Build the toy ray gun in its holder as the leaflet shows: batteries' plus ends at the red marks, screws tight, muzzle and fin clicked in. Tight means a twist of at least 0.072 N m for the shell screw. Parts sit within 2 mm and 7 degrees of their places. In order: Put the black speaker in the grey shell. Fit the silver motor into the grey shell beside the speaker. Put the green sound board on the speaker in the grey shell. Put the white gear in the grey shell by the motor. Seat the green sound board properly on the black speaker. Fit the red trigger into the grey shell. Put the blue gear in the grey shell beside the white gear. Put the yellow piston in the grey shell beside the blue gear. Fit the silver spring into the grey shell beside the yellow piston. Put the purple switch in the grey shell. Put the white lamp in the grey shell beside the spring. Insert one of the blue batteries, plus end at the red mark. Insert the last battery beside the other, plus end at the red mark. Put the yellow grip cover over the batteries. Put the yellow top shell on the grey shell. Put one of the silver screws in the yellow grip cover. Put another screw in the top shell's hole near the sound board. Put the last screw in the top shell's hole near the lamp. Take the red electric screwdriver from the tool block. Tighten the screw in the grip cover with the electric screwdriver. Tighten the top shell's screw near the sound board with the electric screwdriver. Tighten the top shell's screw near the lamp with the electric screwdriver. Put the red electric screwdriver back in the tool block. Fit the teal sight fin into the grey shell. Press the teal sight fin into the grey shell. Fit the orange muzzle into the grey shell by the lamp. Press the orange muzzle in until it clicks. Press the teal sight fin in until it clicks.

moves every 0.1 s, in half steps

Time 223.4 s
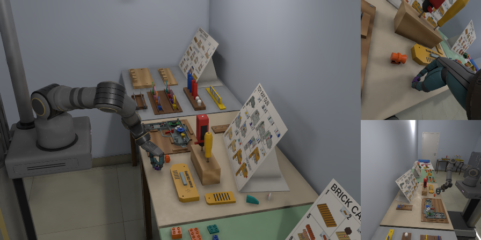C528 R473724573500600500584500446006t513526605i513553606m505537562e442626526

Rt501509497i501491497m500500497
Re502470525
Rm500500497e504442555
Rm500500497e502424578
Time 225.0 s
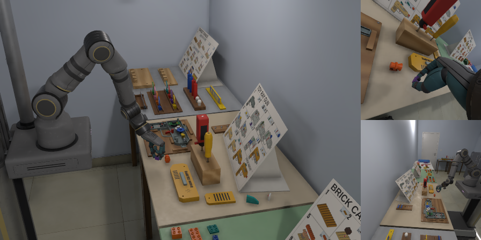C528 R474713576499600499590500456005t513526604i513552606m505537553e431595559

R518496555493436504500
R519498557493434504500
R519498557493432504500
R518500555493432504500
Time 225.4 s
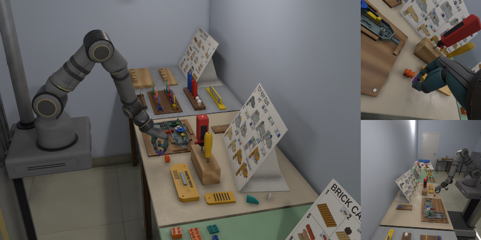C528 R477713585498600494600501492005t513526604i513552606m505537553e430595560

R518500555493434504500
R518500558493434504500
R518498558493434504500e508508502
R518498558493434504500e509510503
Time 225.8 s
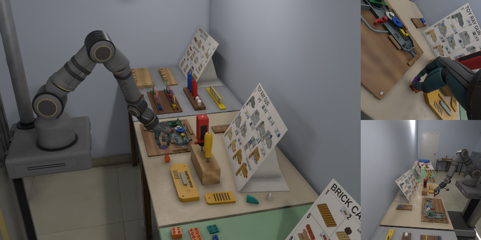C528 R480713595499599489595505530005t513526604i513552606m505537553e431596561

R518498555493432504500e511512505
R518500555494432502500e511514509
R516500556492434498500e514516507
R516500556492434496500e516520506
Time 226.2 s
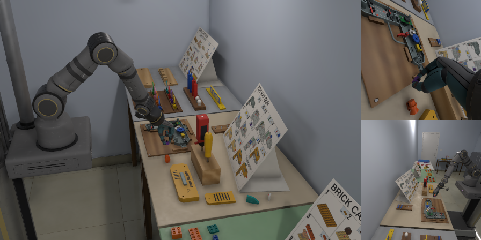C528 R483713604503599484576508564005t513526604i513552606m505537553e433598563

R516498556494434494500
R516498556495434496500
R516498556495434496500
R516500556492434496500
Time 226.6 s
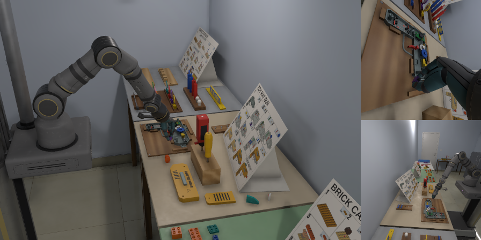C528 R486713612511598483551509585005t513526604i513552606m505537553e436602564

R516500556494432494500
R515498555494432494500
R515498555494434494500
R516500552494436494500
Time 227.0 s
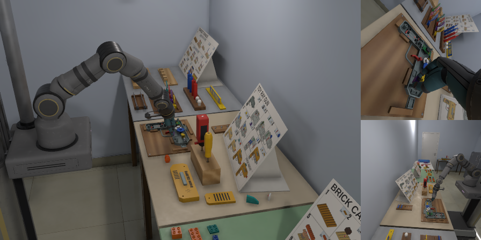C528 R489712623521597485510513599005t513526604i513552606m505537553e439607567

R514500549495442496500
R511500534496456498500
hold
R503498508499490498500
